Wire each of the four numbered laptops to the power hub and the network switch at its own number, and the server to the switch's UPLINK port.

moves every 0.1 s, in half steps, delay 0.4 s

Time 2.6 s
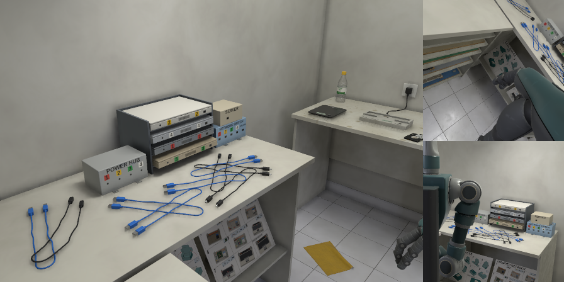C523 R610630386499600500404499529096t515488623i524605624m506606625r490540566l478539560e684623430

B563479533
B563479533
B562479532
B561479531
R501500498 B558480531
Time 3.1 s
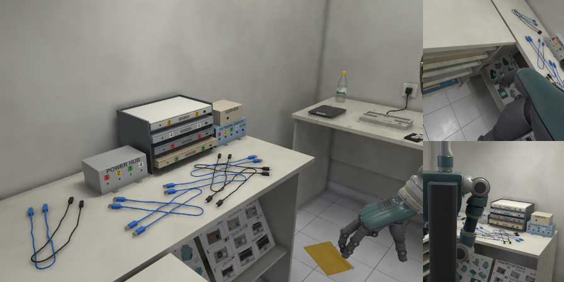C523 R583630396500600500401500517096t515488623i524605624m506606625r490540566l478539560e651623449

B556481529
B553483527
B549484526
B545485524
B540486521
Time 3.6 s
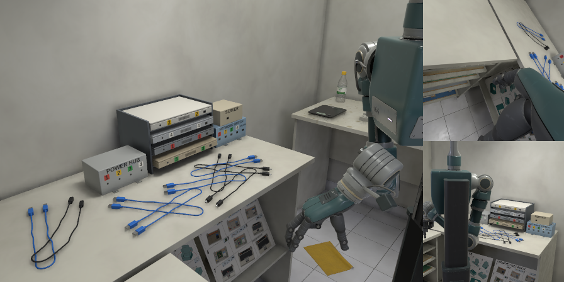C523 R555630403500600500400500505096t515488623i524605624m506606625r490540566l478539560e617623464

B535488518
B530489516
B525491513
B519493510
B512496506
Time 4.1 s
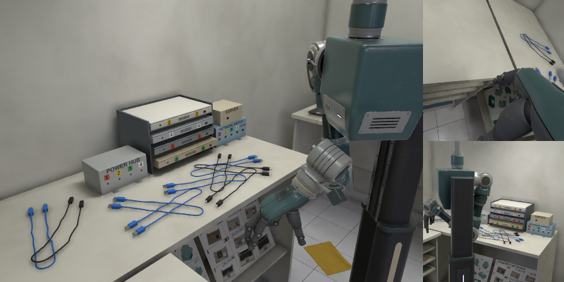C523 R533630406500600500400500495096t515488623i524605624m506606625r490540566l478539560e589623472

B506498503
hold
hold
hold
hold
